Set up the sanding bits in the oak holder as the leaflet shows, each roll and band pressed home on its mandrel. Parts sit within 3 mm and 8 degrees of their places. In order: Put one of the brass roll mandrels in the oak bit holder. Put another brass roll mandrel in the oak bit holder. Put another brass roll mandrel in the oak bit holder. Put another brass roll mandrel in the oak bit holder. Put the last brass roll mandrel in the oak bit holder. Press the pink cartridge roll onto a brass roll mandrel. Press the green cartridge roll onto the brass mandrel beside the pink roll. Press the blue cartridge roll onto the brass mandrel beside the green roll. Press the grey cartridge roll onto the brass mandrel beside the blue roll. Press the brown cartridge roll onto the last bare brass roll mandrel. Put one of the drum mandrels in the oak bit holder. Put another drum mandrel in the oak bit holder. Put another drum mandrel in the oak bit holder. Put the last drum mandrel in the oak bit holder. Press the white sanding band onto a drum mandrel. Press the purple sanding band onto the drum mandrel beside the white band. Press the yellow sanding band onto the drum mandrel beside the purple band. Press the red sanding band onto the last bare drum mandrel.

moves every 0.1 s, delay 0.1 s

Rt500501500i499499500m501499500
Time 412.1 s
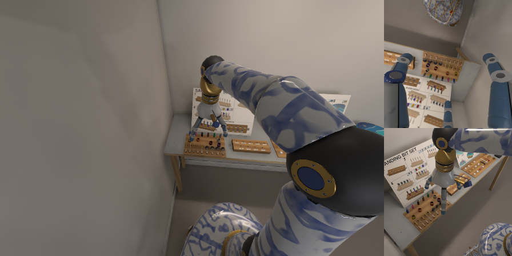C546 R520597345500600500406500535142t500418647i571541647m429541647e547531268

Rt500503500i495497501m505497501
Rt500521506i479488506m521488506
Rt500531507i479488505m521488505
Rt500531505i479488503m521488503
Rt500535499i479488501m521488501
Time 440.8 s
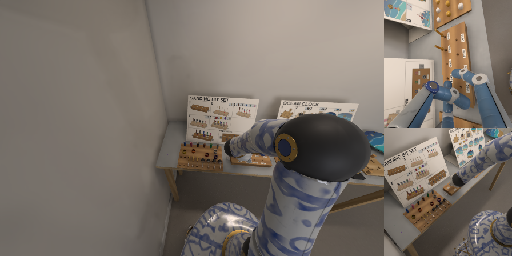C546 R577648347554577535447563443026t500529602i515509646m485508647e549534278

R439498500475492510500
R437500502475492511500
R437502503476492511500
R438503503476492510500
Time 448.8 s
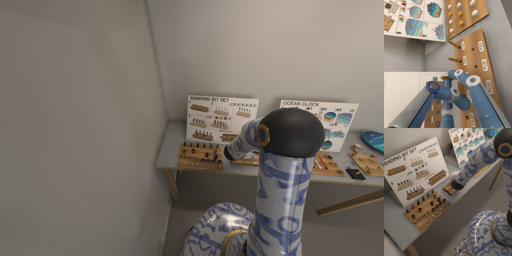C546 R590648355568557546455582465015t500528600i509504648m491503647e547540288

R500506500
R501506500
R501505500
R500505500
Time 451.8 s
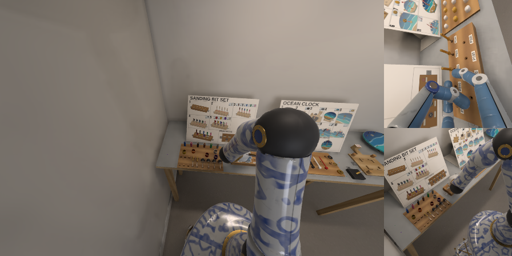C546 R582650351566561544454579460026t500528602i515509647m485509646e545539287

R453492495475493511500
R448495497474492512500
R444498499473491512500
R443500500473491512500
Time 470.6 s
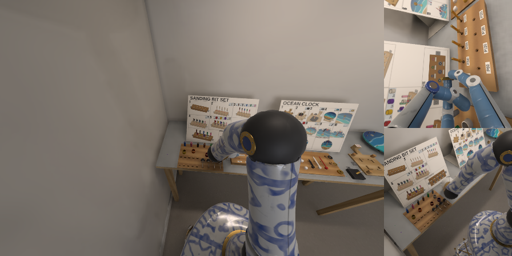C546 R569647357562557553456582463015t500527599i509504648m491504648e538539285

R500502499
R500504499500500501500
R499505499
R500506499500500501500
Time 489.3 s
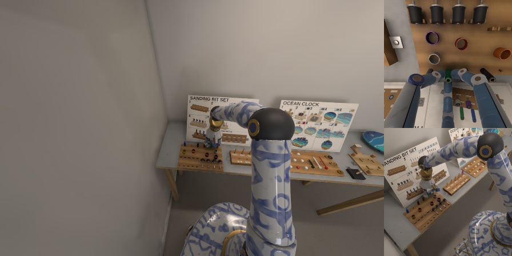C546 R535659370500600500418500557013t500486647i513507647m487508647e551552304

Rt500505500i496498500m504498500
Rt500501499i499499499m501499499
Rt500503498i495497497m505497497
Rt500506496i491495494m509495494
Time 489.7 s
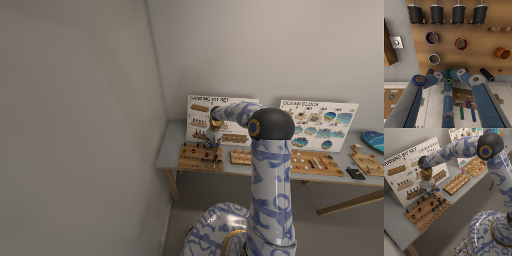C546 R535659370500600500418500557010t500488647i512507647m488507647e551552304

Rm508495495
Ri492496496
Rm508496496
hold
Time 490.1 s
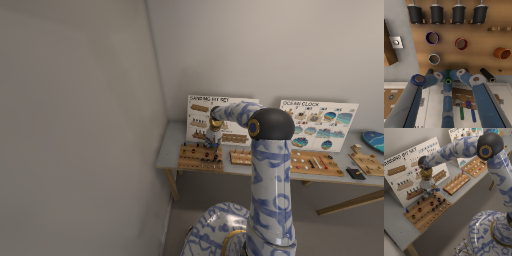C546 R535659370500600500418500557008t500489646i511506646m489506646e551552304

hold
R500495500
R501488500
R503479499
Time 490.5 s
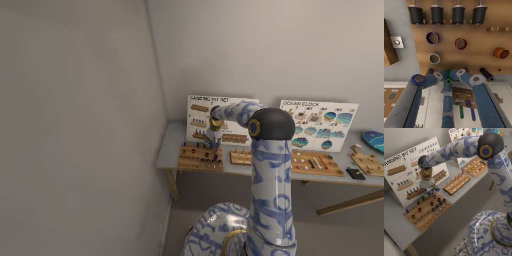C546 R535658370500600500418500557008t500489646i511506646m489506646e551552303

R507473498
R520470495
R534470492
R548474489
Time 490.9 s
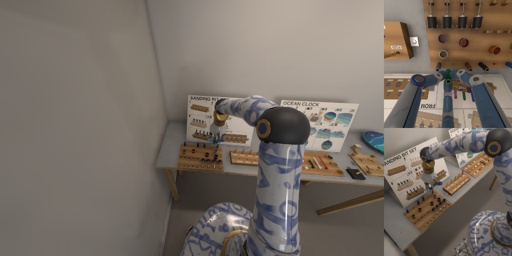C546 R541647369499600500418499557008t500489646i511506646m489506646e553547298

R556478487
R561482485
R563486485
R564490485
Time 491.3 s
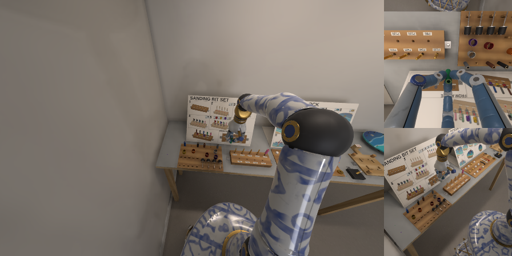C546 R564638363499600500418499557008t500489646i511506646m489506646e561542290

R564493485499500499500
R560497486
R554500487
R543505489
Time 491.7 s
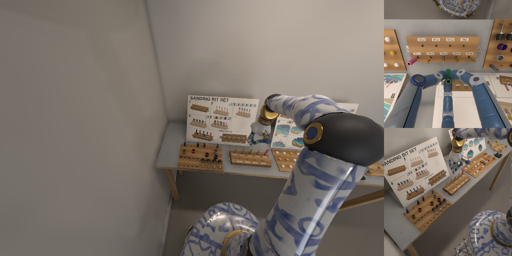C546 R590636357499600500418500557008t500489646i511506646m489506646e569541285

R531509493
R518510497
R507510498
R501506499
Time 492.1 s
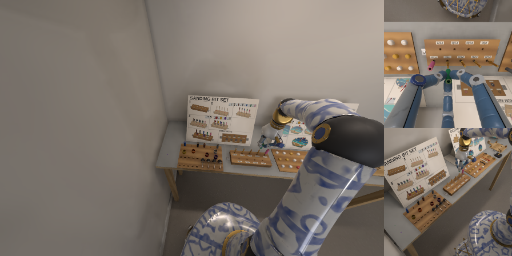C546 R602639354499600499418500557008t500489646i511506646m489506646e575543286

hold
hold
hold
R500501500501500500500
R500503500t500505498m508497497
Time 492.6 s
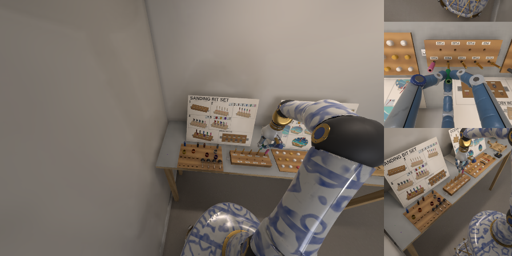C546 R602640354500600499418500557008t500489646i511506646m489506646e575543286

R500505499502501501500
R499506499
R500506499
R500505500
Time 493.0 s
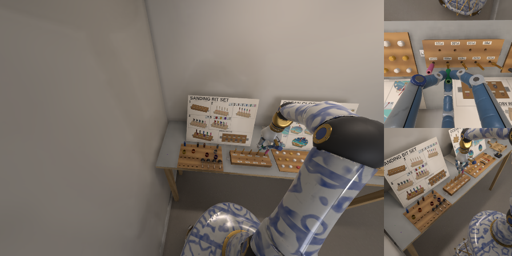C546 R602642354499600501418498558008t500489646i511506646m489507646e575543286

R501505500
R500506499
R500506499
R500506499
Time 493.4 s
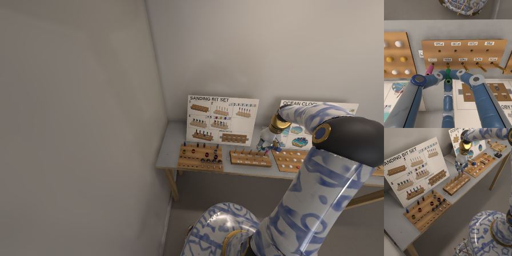C546 R602645354499600501418498557008t500489646i511506646m489507646e576543286

R501506500
R501506500
R500505500
R500505500
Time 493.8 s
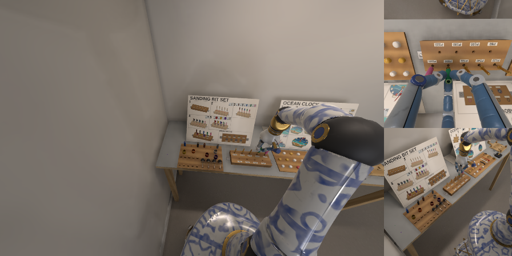C546 R602648354499600501418498557008t500489646i511506646m489507646e577544287

R500506500
R500506500
R500505500
R500505500m509496495
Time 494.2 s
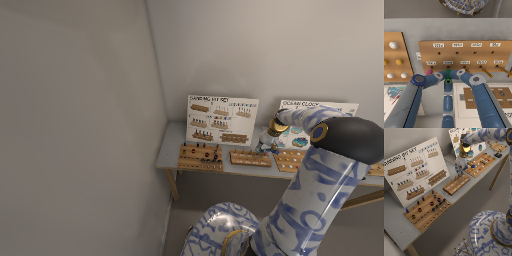C546 R602650354499600501418498557008t500489646i511506646m489507646e577545288

R500505500
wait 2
Rt500504498i493497497m507497497
R500502499t500502499i497499499m503498499
R500501499t500499500i501500500m500500501
R500501500t500499500m499500500
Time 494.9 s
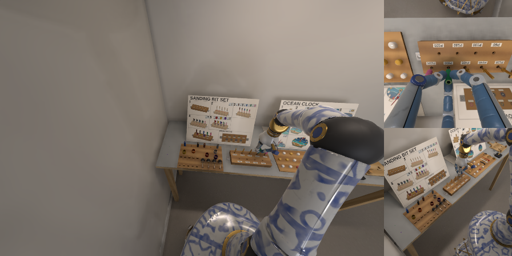C546 R602650354499600502418498557008t500489646i511506646m489507646e577545289

R500500500t500498500i501501500m499501499
R500498500t500498500i502501500m498501499
R500494500t500496500i503502500m497502500
R499490500t500496500
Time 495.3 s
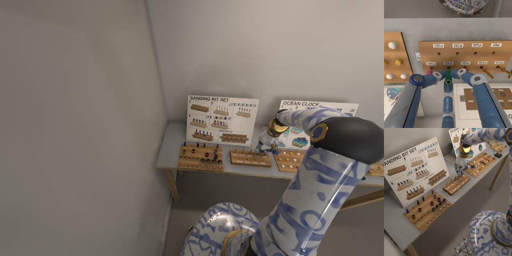C546 R602650354499600501418498557013t500487646i513507646m487508646e577545288

R494486501t500496500
R488483502i501501500
R475483505i501501500m499500500
R463485507499499500500
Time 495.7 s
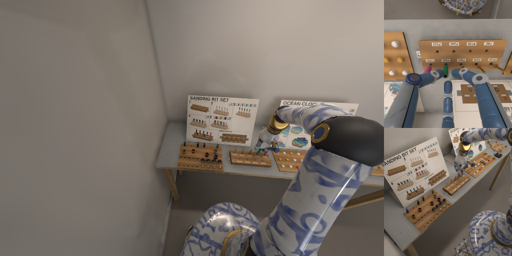C546 R600645354499600502418498557020t500482646i515509646m485509646e575543286

R450488509
R442490510
R437492511
R436494512
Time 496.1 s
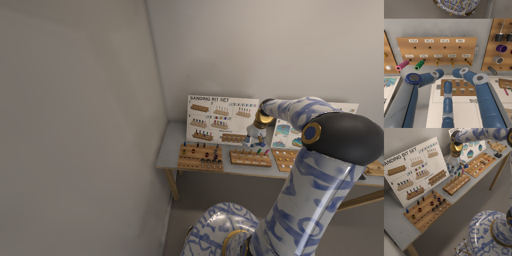C546 R580640358499600501418499557021t500482646i516509646m484509646e567540286

R436497512
R436499512
R436501512500500500500
R435503512
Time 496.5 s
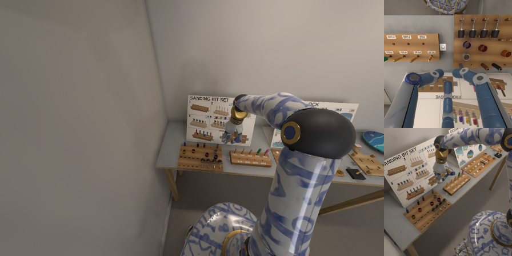C546 R553638363500600501418499557021t500482646i516509646m484509646e558541289

R435506512
R437508511
R438510511500500501500
R438512511
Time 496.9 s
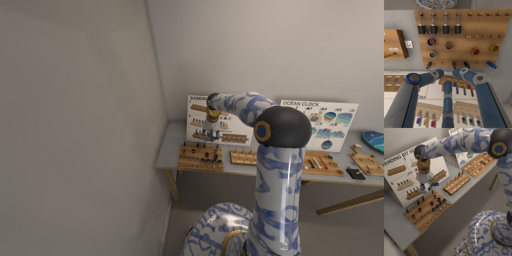C546 R526640368500600501418500557021t500482646i516509646m484509646e548545296

R441515511500500500500
R447516510
R459517507
R472517505
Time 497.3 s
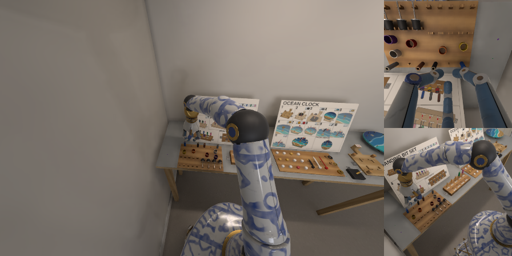C546 R501646372501600500418501557021t500482646i516509646m484509646e536555305

R485515503
R494511501500500501500
R500506500
R501502500
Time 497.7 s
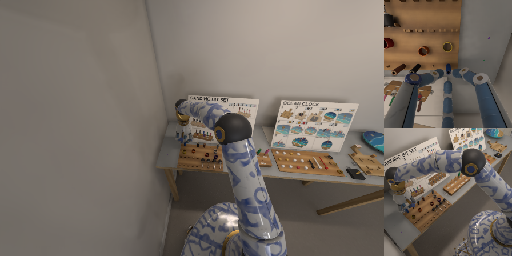C546 R493652373501600500418500557021t500482646i516509646m484509646e531560308

hold
hold
R500505500
R500510500500499500500
R499512501
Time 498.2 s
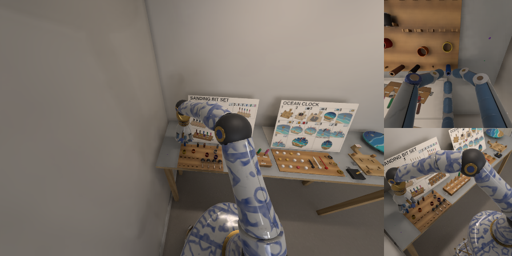C546 R493654374500600500418500557021t500482646i516509646m484509646e531560308

R500511500
R500509500
R500507500
hold
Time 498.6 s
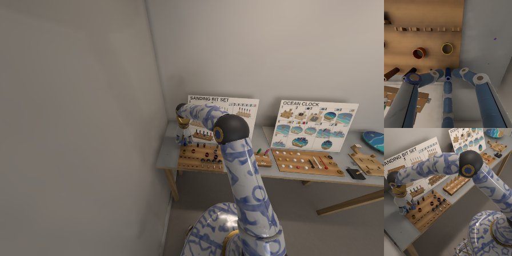C546 R493659374500600500417500556021t500482646i516509646m484509646e531562310

hold
hold
Rt500504500i496498500m504498500
hold
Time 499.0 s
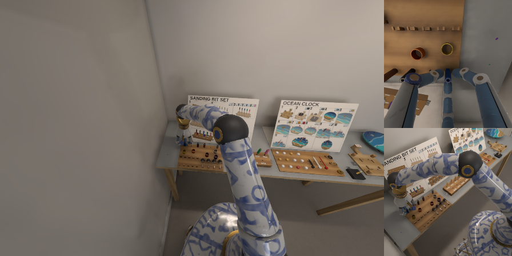C546 R493659374500600500417500556021t500482646i516509646m484509646e531563310

Rt500504500i496498500m504498500
Rt500504500i496497500m504498500
Rt500504500i496497500m504498500
Rt500499500i499500500m504498500
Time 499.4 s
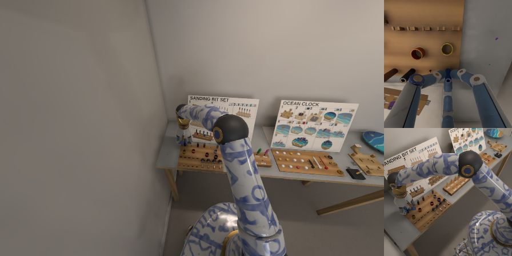C546 R493659374500600500417500556011t500487647i512507647m489507647e531563310

Rt500502499i496498498m504498498
Rt500506497i492495495m507496495
Rm506497496
Rt500504498i494497497m504498498
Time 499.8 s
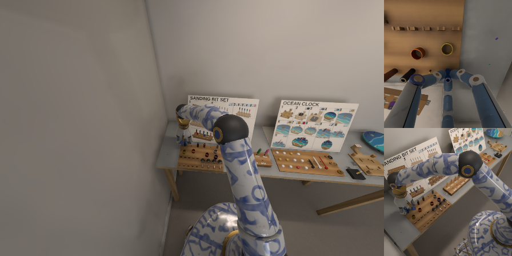C546 R493659374500600500417500556009t500487646i511506647m490506646e531563310

Rt500504498
hold
Ri495496497m504497497
R500497500
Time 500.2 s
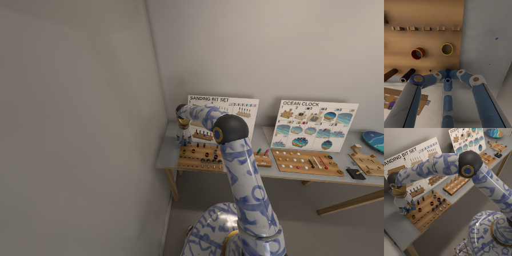C546 R493659374500600500417500556009t500487646i511507646m490506646e531563310

R500492500
R502486499
R505481499
R514480497
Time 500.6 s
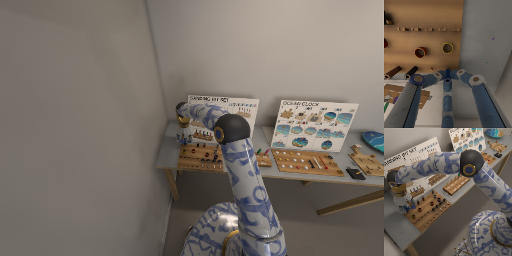C546 R493655373500600500417500556009t500487646i511506646m489505646e531561309

R527480495
R542481492
R554481490
R561483488t500505498i495495497m506498498
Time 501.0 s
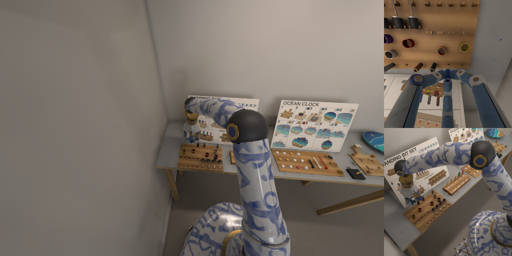C546 R510646371500600500417500556009t500487646i511506646m489505646e541551302

R564484488t500506497m507498497
R566486487i494494496m507497497
R567488487
R567489487i493495496
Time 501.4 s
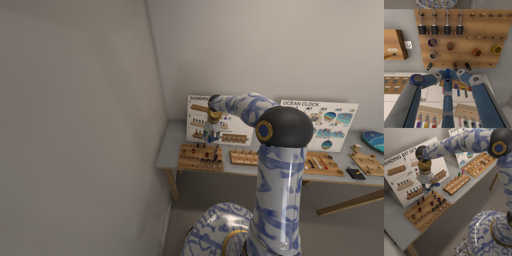C546 R534641366499600500417499556008t500488646i511506646m490506646e550545295

R566490488
R566491488
R567493487
R565496487
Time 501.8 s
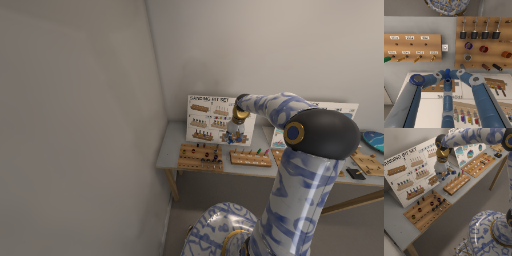C546 R562637361499600500417499556008t500488646i511506646m490506646e560540288

R561498488
R552501491
R541505493499501499500
R527508495
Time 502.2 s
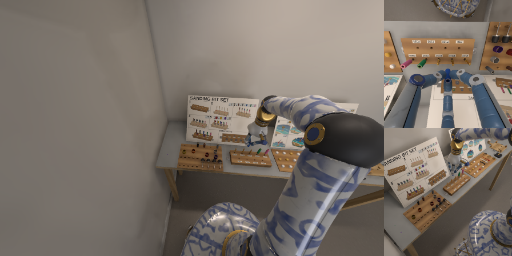C546 R586637356499600499417500556008t500488646i511506646m490506646e568540285

R513510497
R504509499
hold
hold
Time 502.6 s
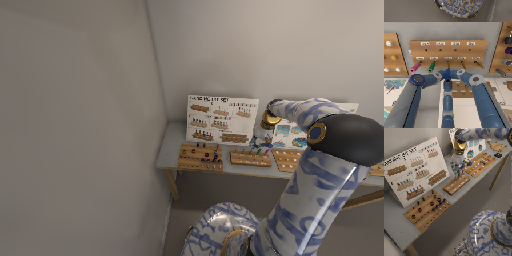C546 R591641355500600499418500557008t500488646i511506646m490506646e571541286

hold
hold
R498501499
R497503498
R498503498
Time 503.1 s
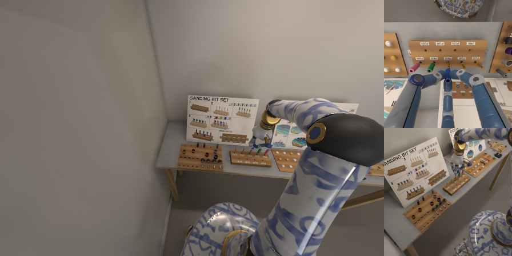C546 R590641355500600499418501557008t500488646i511506646m490506646e571541286

R499502499
R500503500
R500505500
R501506500
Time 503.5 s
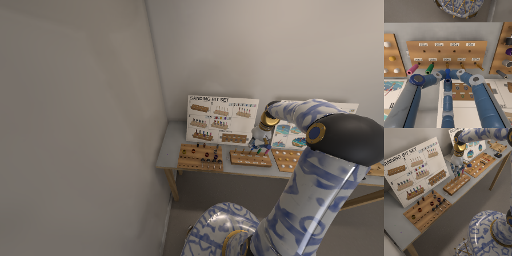C546 R590642355500600499418501557008t500488646i511506646m490506646e571541286

R501506500
R501506501
R501505501
R501505500
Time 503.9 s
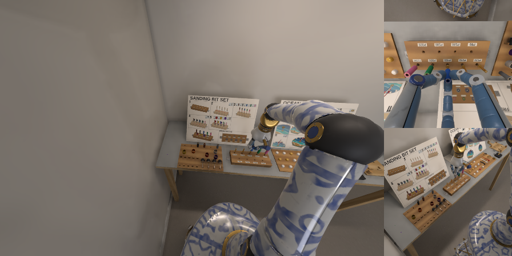C546 R590645355500600499418501557008t500488646i511506646m490506646e572542287

R501506500
R500506500
R500505500
R500505500
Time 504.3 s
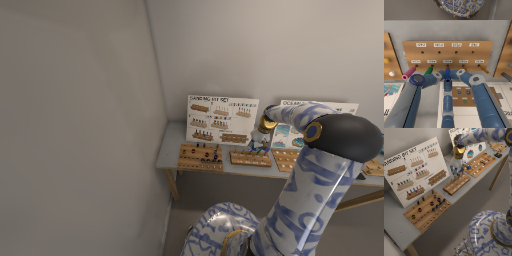C546 R591647355500600499418501557008t500488646i511506646m490506646e572543288

R500506500
R500506500
R500506500
R500506500
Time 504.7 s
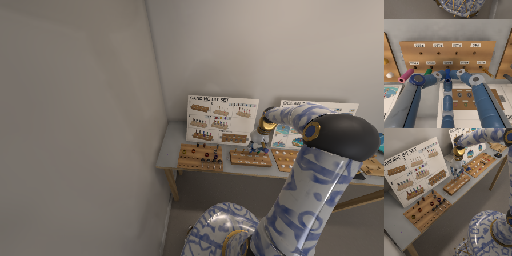C546 R591650355500600499418501557008t500488646i511506646m490506646e573544289

R500505500
hold
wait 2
Rt500503499i497498499m503498499
R500501500t500499500i499500500m500499500
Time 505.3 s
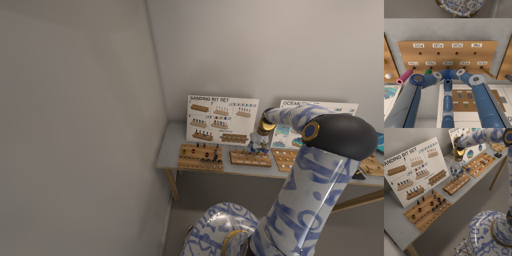C546 R591651355500600499418501557009t500488646i511506646m490506646e573544290

Ri501500500m499500500
R500500500t500498500i501501500m499501500
R500499499t500498500i502501500m498501500
R500497499t500497500i502502500m498502500
R500494500i503502500m497502500
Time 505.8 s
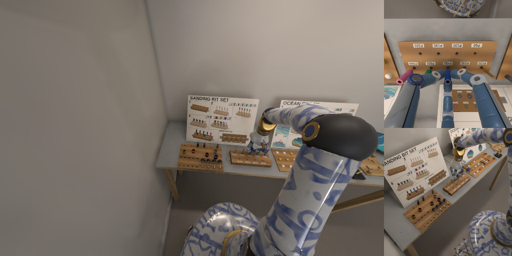C546 R591651355500600499418501557013t500485646i513507646m488507646e573544289

R500490500t500498500m497502500
R497486501i502501500
R492483502t500499500
R482484506
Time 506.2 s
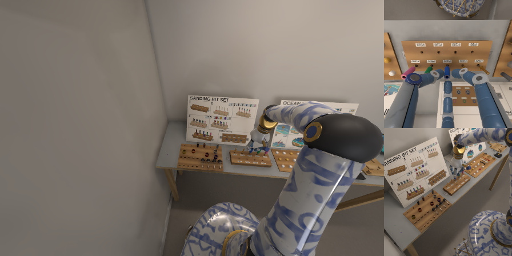C546 R590646355500600499418501557019t500482646i515509646m485509646e572543288

R471488510
R459495513m499500500
R450501516
R445506518
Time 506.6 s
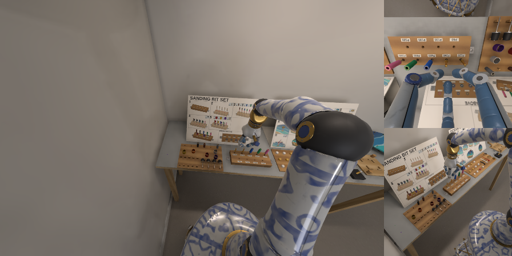C546 R576642360500600499418501557020t500482646i516509646m484509646e567542288

R445510518e479507517
R449513516501499500500
R455514514
R467514511501500501500
